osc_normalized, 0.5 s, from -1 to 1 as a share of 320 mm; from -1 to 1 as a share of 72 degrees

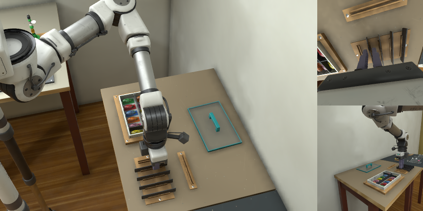R 545 -180 33, 0 0 -100, -13 -99 0, 14. Base. Camera 303 -786 1071, 25 60 -76, 93 -38 0

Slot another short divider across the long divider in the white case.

[0.000, 0.000, 0.000, 0.000, 0.000, 0.000, 1.00, 0.000, 0.000, 0.000]
